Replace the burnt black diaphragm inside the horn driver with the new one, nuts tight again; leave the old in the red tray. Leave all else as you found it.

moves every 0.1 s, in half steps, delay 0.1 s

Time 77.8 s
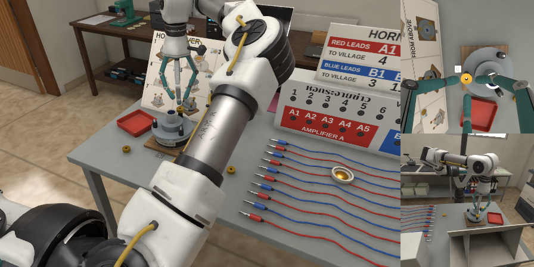C538 R486611435500600500414500449034t500477699i520512699m480512699e527542355

R497518498
hold
hold
hold
R497498498500542500500t500502500i498499500m502499500
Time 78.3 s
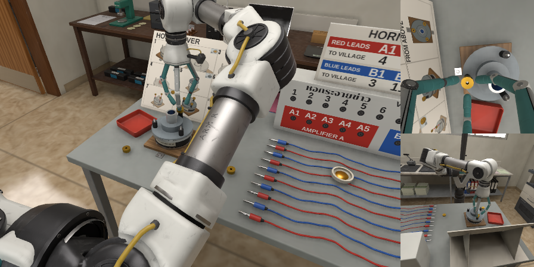C538 R485613435500600500414500450034t500477699i520512699m480512699e527543356

R497500498500582500500t500508500i493496500m507496500
R498500499500614500500t500501500i499499500m502499500e492484493
R498500499502622501500t500501500i498499500m502499500
R498500499502626501500t500504500i497498500m503498500
R497500498500626500500t500505500
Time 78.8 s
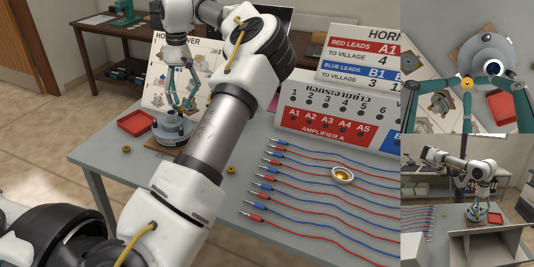C538 R485613435500600500402500522023t500482699i516509699m485509699e525539354

R498502499500626500500t500505500i496498500m504498500
R497502498500618500500t500501500
R497506498500584500500t500501500
R498512496500536500500t500501500i499499500m501499500
R498510499500466500500
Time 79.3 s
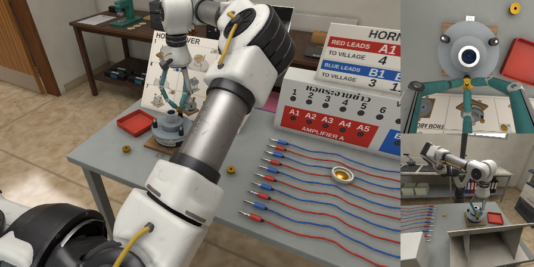C538 R485614435500600500442500581014t500487699i512507699m489506699e524536353

R499506497500410500500i499499500m501499500
R498506499498374499500m500501501e513528510
R498506499498362499500
R498506499498358499500
R498506499500356500500m500504501
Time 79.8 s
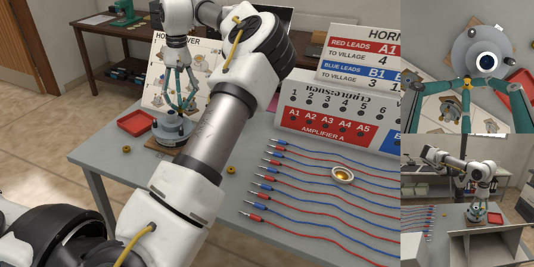C538 R485615435500600500400500503013t500487699i512507700m489504698e526540355

R499506497500356500500m500505502
R499504497500356500500e512524507
R499506497499358497500m500506502
R498506499499358497500
R498506499499358497500i498498500m500506502
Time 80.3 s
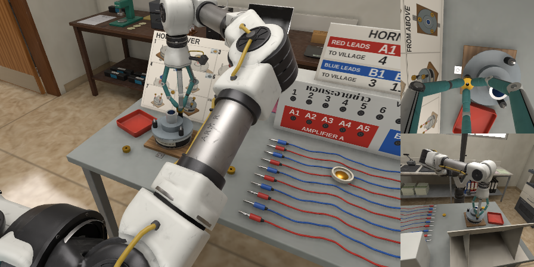C538 R485614435500600500447500415013t500487699i512508700m490504699e528545356

R499506497498356499500
R499506497500356500500m499507502
R499506497500356500500i497497499m499507502
R499506497500356500500e508522507
R498506499501356498500i497497499m498507502
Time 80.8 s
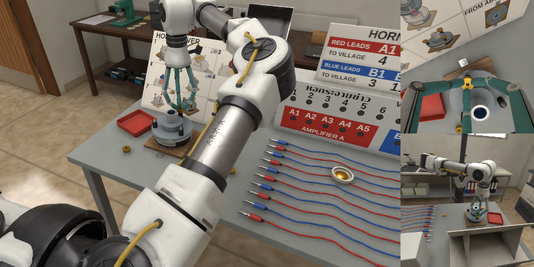C538 R485614435499600500537500407013t500487699i512508700m490505699e530550358

R498506499501358498500
R499506497501358498500i496496498
R499506497500358500500
R500506500498356499500e503522506
R500506500498356499500i496495498m498507502
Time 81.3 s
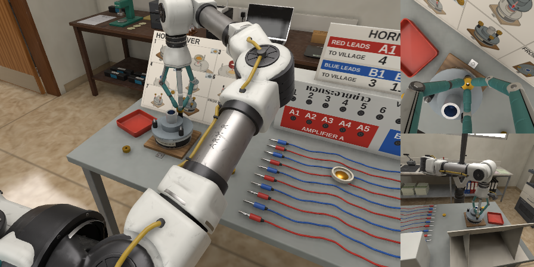C538 R485614435500600500599500485013t500487699i512508700m490506699e531553359

R498506499501356498500m498507503
R498506499500356500500m498507503
R498506499500358500500i496495499
R500508500500358500500i496497499e503518506
R499508502500358500500i501502501
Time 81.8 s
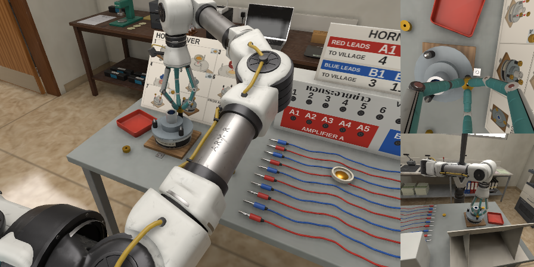C538 R485614435500600500562500578010t500487699i508503698m489507700e531556360

R500508500500356500500i503504501m498506502
R499508502500364500500
R499508502500402500500
hold
hold
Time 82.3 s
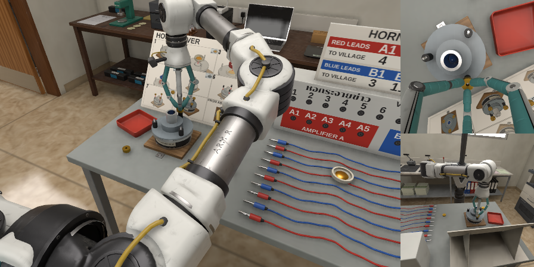C538 R485614435500600500485500599012t500487699i511506699m489506699e532558360

hold
hold
R497500501
R497494501500506500500m497507502
R497492501500544500500
R497494498500588500500m498502501e498488496
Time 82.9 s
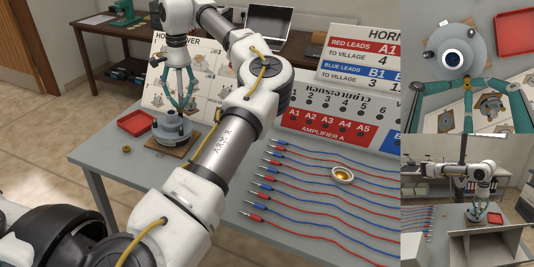C538 R485614435500600500490500599016t500487699i511506699m487512701e532558360

R498494496500624500500m501495499
R497496498500636500500m502494498
R497498498500640500500
R498498499500640500500
R498498499500640500500
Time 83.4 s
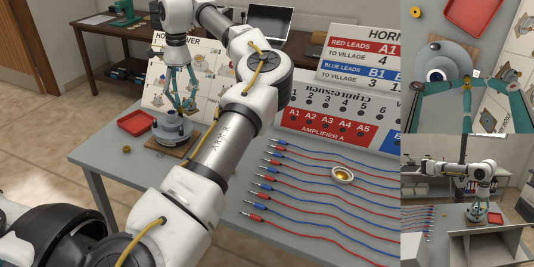C538 R485614435500600500576500565013t500487699i511506699m489507699e531555359

R497498498500640500500e497492498
R498498499500640500500
R497498498500642500500
R497498498500642500500e496486495
R498500499501642498500
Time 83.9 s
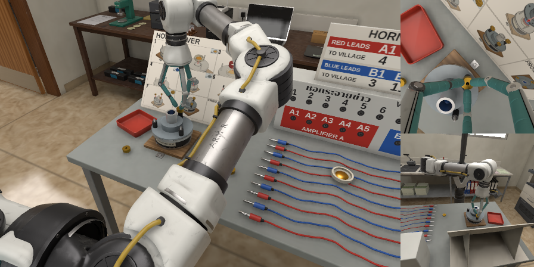C538 R485614435500600499594500466013t500487699i511506699m489507699e530552359

R498498499501640498500
R498498496501640498500
R498498499500640500500
R498498499500640500500
R498498499500640500500e492484498
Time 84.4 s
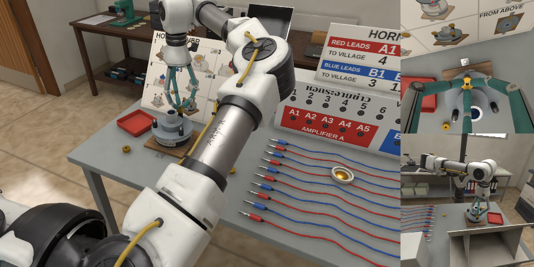C538 R485613435500600500518500402013t500487699i511506699m489507699e529548357

R497498498500640500500
R497496498501640498500
R497498498500640500500
R498498499500642500500
R498498499500642500500e488482497
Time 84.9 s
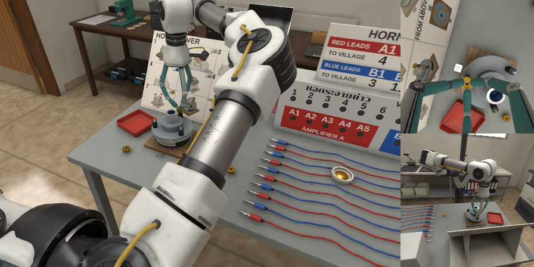C538 R485613435500600500424500435013t500487699i511506699m489507699e528544356

R498498499500640500500
R497496498501640498500
R497498498500640500500
R498500499500640500500
R498498499500640500500e484480495
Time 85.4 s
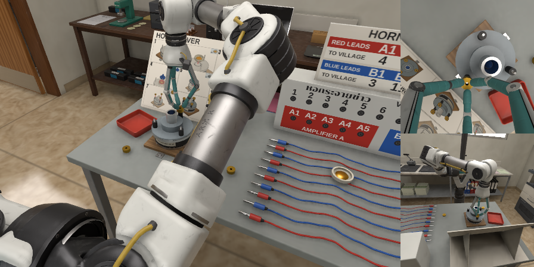C538 R485614435500600500409500542013t500487699i511506699m489507699e525539354

R499498497500632500500
R497504498500594500500
R497510498500542500500
R497510498500470500500
R498506499500412500500
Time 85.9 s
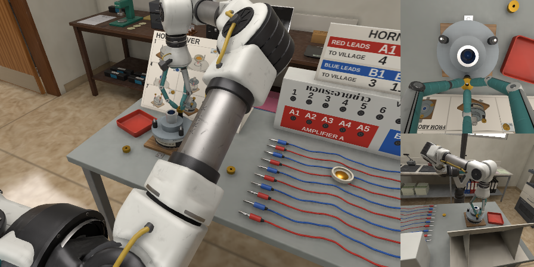C538 R485614435500600500437500578013t500487699i511507699m489506699e523536353

R498506499500374500500
R498506499500360500500m501502501
R497504498498358499500
R498504499498358499500m501504502e512530512
R499504497498358499500i499498500
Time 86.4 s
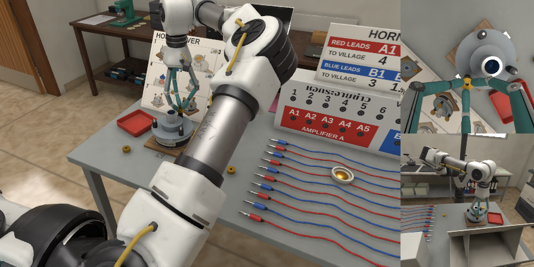C538 R485614435500600500401500483013t500487699i512508700m489504699e527542355

R499504497498356499500m501505502
R499506497498356499500m501506502
R499506497498356499500
R499506497500356500500i498498499e509524508
R499506497501356498500m501506501
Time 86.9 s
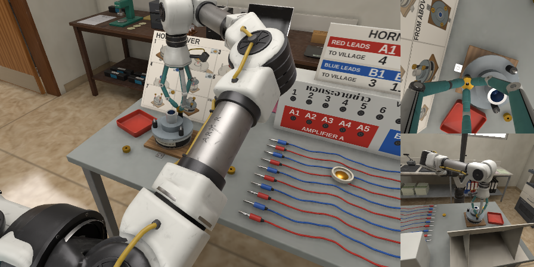C538 R485614435499600500456500410013t500487699i513507700m489505699e529546357

R499506497501358498500i497498499m500507502
R499506497501358498500
R499506497498358499500
R501506498498356499500i496498499
R500506500499356497500i495498498e502520508
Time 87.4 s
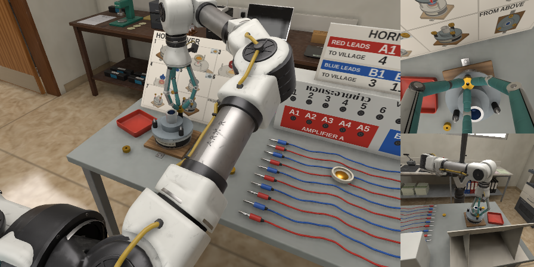C538 R485614435500600500556500417013t500487699i513507700m490506699e530550358

R500506500501356498500
R500506500501356498500i495497498m499506501
R501508498500356500500
R501508498500358500500
R498506499500358500500m500506502e504518505
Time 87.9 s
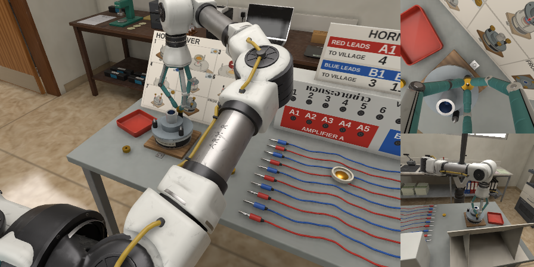C538 R485614435500600500600500507013t500487699i512506699m489507699e531554359

R498506499500358500500i495497498
R498506499500356500500
R500506500500356500500i495497499m500505502
R500506500500356500500i501501501
R499506502500356500500i503502501m500504502
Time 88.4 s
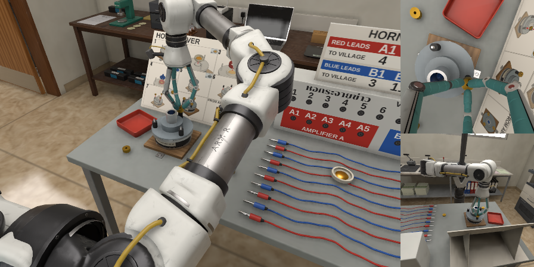C538 R485614435500600500544500590010t500487699i508504698m489507699e532556360

R497506501500364500500i503502501
R497506501500404500500e501508503
R497508501500448500500
Ri501501500
Rm499504502
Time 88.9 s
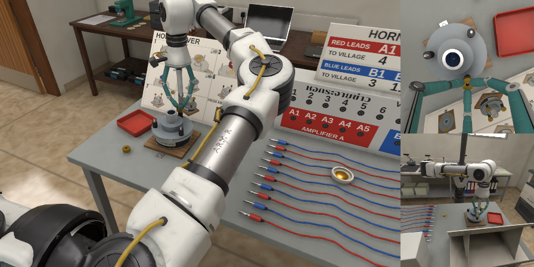C538 R486614435500600500483500599012t500487699i510506699m489507699e532557360

hold
R496506500
R496500500
R496494500500506500500
R496492500500544500500
R498494499500590500500m499504501
R498496499500624500500m500498499
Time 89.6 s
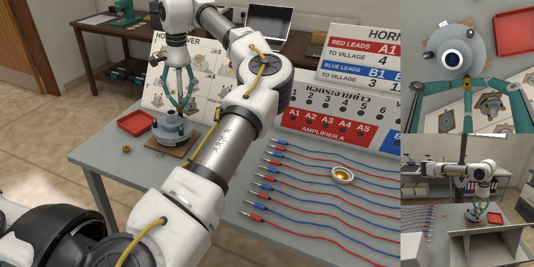C538 R485613435500600500496500600014t500487699i511506699m489510701e531556360

R499498497500638500500m500496498
R497498498500640500500
R497498498500640500500e496490500
R497498498500640500500
R498498499500640500500
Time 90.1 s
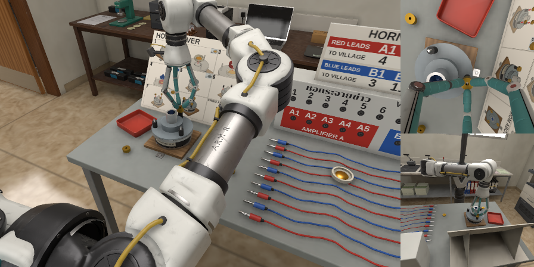C538 R485613435500600500583500556013t500487699i511506699m489506699e531554359

R498498499500640500500
R498498499500640500500e497490498
R497498498500640500500
R498498496501642498500
R497498498501642498500
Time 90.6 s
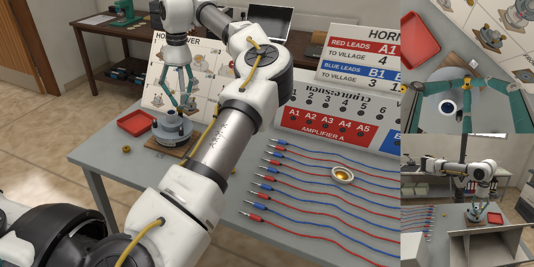C538 R485613435500600500585500448013t500487699i511506699m489506699e530551358

R498498499501640498500e493484496
R498496499500640500500
R498498499500640500500
R498500499500640500500
R498500499500640500500
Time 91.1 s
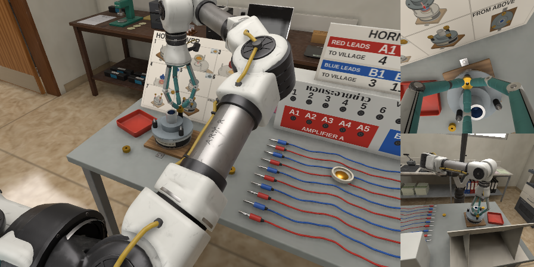C538 R485613435500600500508500400013t500487699i511506699m489506699e529548357

R497496498500640500500e493484496
R497496498500642500500
R498498499500642500500
R498498499501640498500
R498498496500640500500e490480494
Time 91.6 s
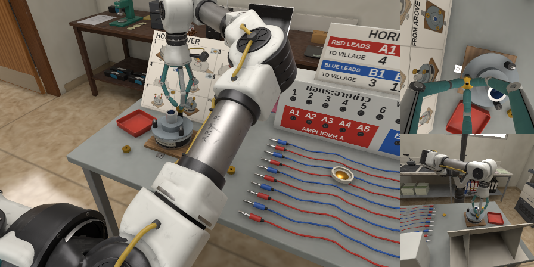C538 R485613435500600500412500452013t500487699i511506699m489506699e528543356

R497496498500640500500
R497498498500640500500
R498498499500640500500
R498498499500640500500
R498498499500634500500
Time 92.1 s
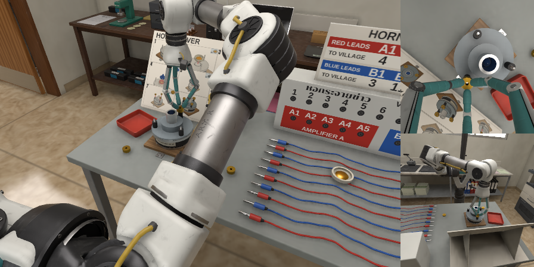C538 R485613435500600500409500542013t500487699i511506699m489506699e525538354

R497506498500594500500
R497512498500542500500
R497510498500470500500
R498506499500412500500e508520510
R498504499500374500500
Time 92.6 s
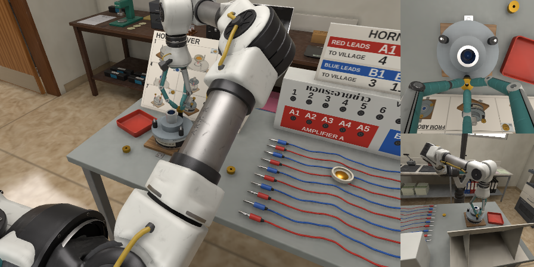C538 R485614435500600500433500574013t500488699i511507699m488506699e524538354

R498504499500360500500
R498504499500358500500m502501501
R498504499500358500500i500499500m502501500
R498504499498358499500i499499500
R498504499498356499500m501500500e506528513
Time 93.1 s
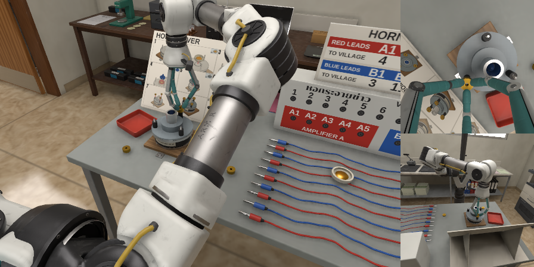C538 R485614435500600500402500483013t500487699i511506699m488506699e527543355

R498504499500356500500
R498504499500356500500t500501500
R498504499500356500500
R498504499501358498500
R498504499500358500500e506522510
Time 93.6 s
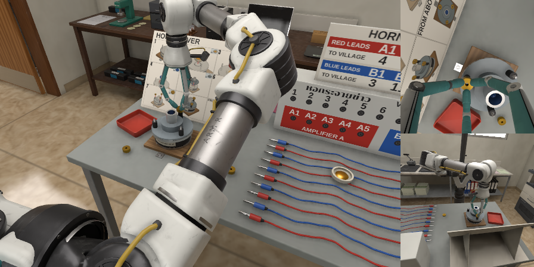C538 R485614435500600500466500406013t500487699i511507699m488506699e529547357

R498504499500358500500
R498504499500356500500
R498504499500356500500
R498504499500356500500
R498504499500358500500e505522508
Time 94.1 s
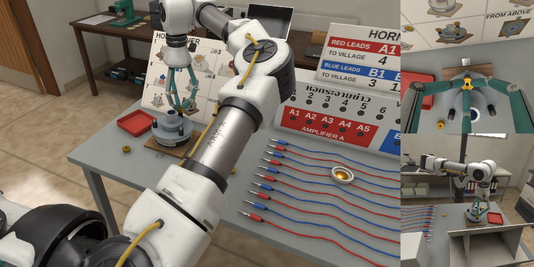C538 R485614435500600500564500423013t500488699i511507699m488505699e530551358

R498504499500358500500
R498504499500356500500
R498504499500356500500
R498504499500356500500
R497504498500358500500e500514507
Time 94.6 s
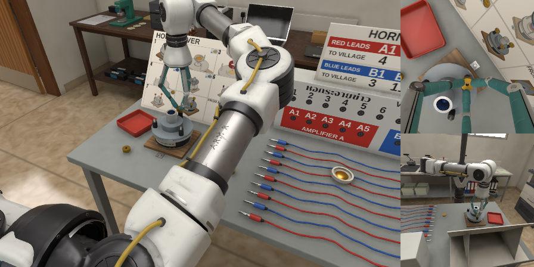C538 R485614435500600500599500517013t500488699i510508699m488505699e531555359

R497504498500358500500
R497504498500356500500
R497504498500356500500
R497504501500356500500
R497504498500364500500
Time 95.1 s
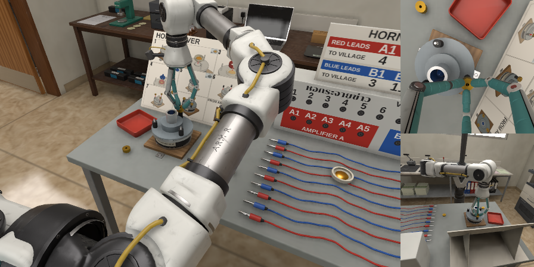C538 R485614435500600500535500594013t500488699i510508699m488505699e532557360

R497504498498404499500
R497504498500448500500
hold
R497504498500494500500
hold
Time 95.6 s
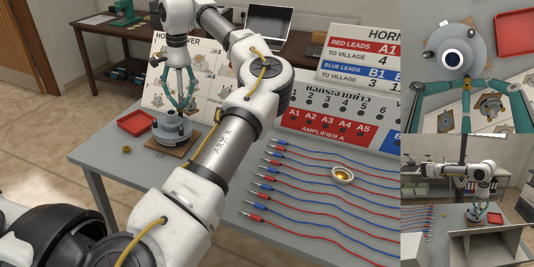C538 R485614435500600500483500599013t500488699i510508699m487505699e532558360

hold
R497498498
R497492498500506500500
R497490498500546500500
R497490498500590500500e496490500
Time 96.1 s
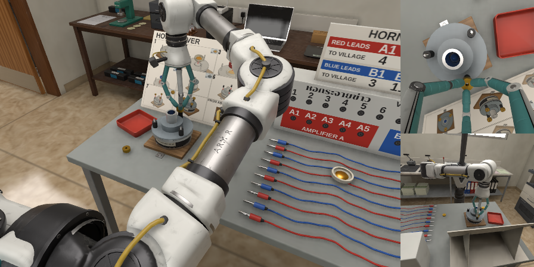C538 R485614435500600500489500599012t500488699i510506699m488506700e532558360

R498494499500624500500t500499500i501500500m501500500e497488498
R498498499500636500500
R498498499500618500500
R498498499500574500500
hold
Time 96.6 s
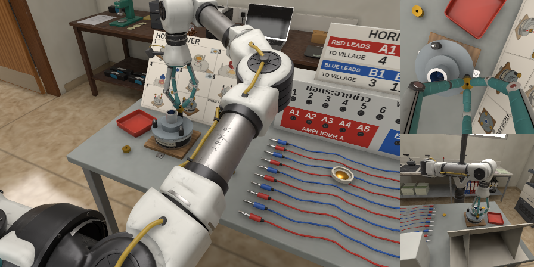C538 R485613435500600500567500574013t500487699i511506699m489506700e531555360

R497498498500508500500
hold
hold
R497498498500534500500
R498498499500568500500
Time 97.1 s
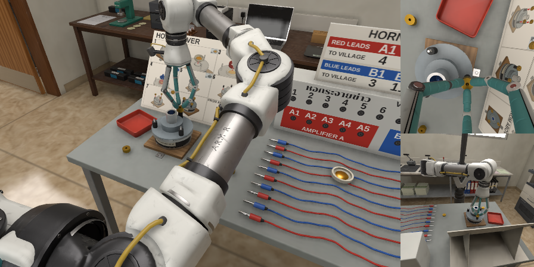C538 R485613435500600500573500569013t500487699i511506699m489506700e531555360

R498498499500606500500
R498498499500624500500
R497498498500636500500e496490500
R497498498500638500500
R497498498501640498500
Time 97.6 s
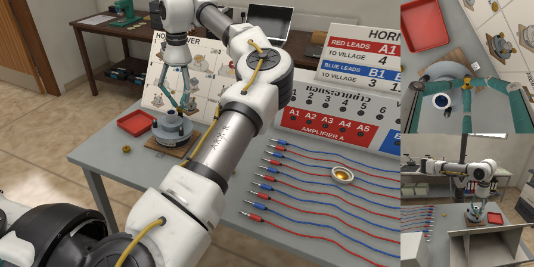C538 R485613435500600500599500487013t500487699i511506699m489506700e531553359

R498498496500640500500
R498498499500640500500e495486497
R498498499500640500500
R498496499500640500500
R497498498500642500500
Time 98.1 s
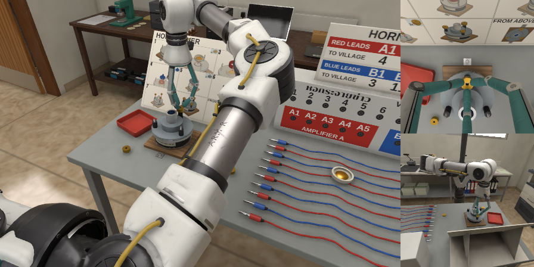C538 R485613435500600500529500404013t500487699i511506699m489506700e530550358

R498498499500642500500
R498498499500640500500e492484498
R497498498498640499500
R497496498500640500500
R497498498500640500500
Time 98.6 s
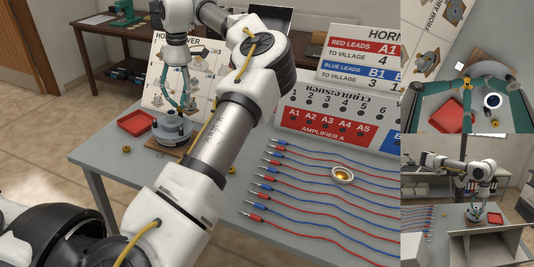C538 R485613435500600500439500420013t500487699i511506699m489506700e528546356

R498500499500640500500
R498498499500640500500e489482496
R497496498500642500500
R498498499500642500500
R498496499500640500500
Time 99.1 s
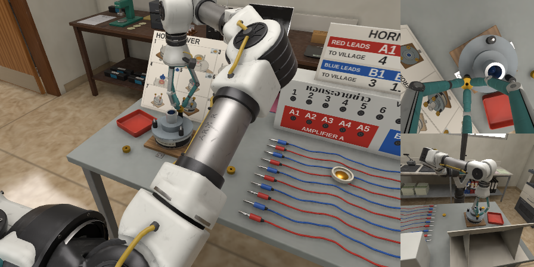C538 R485613435500600500401500513013t500487699i511506699m489506700e527541355

R498494496500640500500
R497498498500632500500
R498506499500594500500
R498512499500542500500
R497510498500474500500e504510505
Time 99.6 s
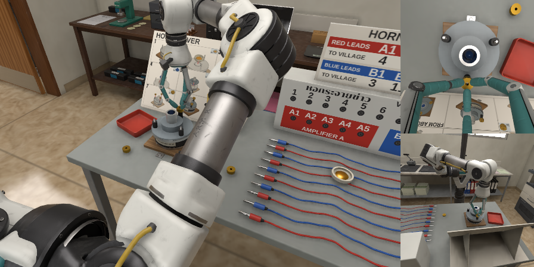C538 R485614435500600500441500581013t500487699i511506699m489506700e525538354

R498506499500420500500e508516507
R499506497498386499500m500501500
R499506497498374499500i501500501
R498504499498370499500
R498504499500370500500m502502500
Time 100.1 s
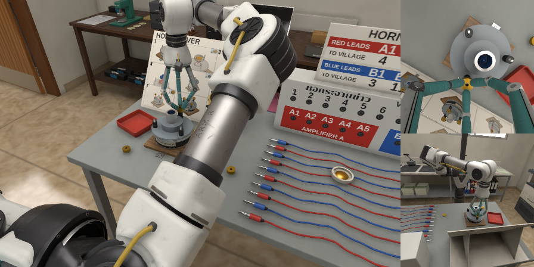C538 R485614435500600500402500521013t500488699i511507699m487505699e526541355

R498504499500370500500
R498504499500370500500t500500501m502503500
R499504497498370499500i501499501
R498504499501370498500t500499501i501498501m502502501e507522511
R498504499500370500500
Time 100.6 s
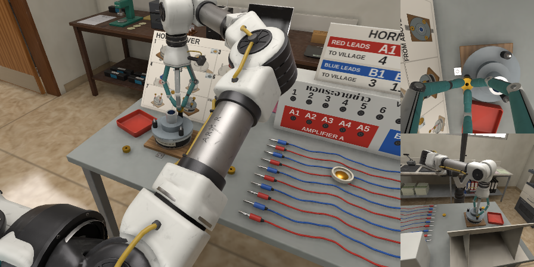C538 R485614435500600500433500426013t500488700i511507700m489508700e529546356

R498504499500368500500m501500500
R498506499500368500500
R498506499501370498500
R498506499500370500500m500499500e505520508
R497506501500370500500i501498500
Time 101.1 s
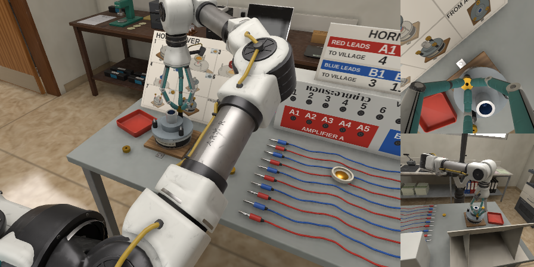C538 R485614435500600500521500402013t500487700i511507700m490507700e530549357

R498506499500370500500i500498500
R498506499500370500500i500497500m499499500
R498504499500370500500
R497504501500370500500t500499500m499499500
R496504500500370500500e502520508
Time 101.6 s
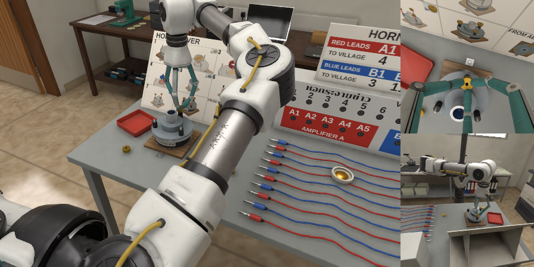C538 R485614435500600500588500452013t500487700i511507700m489507700e531553358

R496504500500376500500
R496504500500410500500
hold
Ri501496500
hold
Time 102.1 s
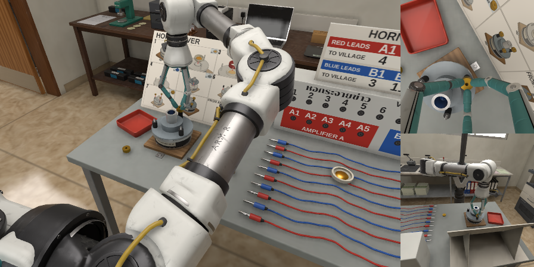C538 R486614435500600500600500507013t500487699i511507700m489507699e531554359

Rm499499500
Rt500496500i504497499m497500500
R497498498t500489500i510501499m491504500
R495494497500506500500t500485500i513503500m488506500
R497492498500544500500t500492500i509506500m489505500
R497492498501582498500t500499500i502504500m497502500
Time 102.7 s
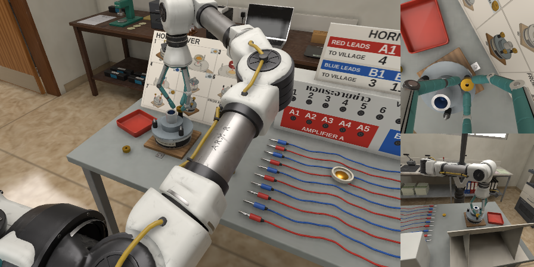C538 R485614435499600500600501501038t500473699i523509699m478512699e531554359

R498504499498578499500t500503500i498502500m502500500e496494500
R498514499
R498520499500514500500
R498520499
hold
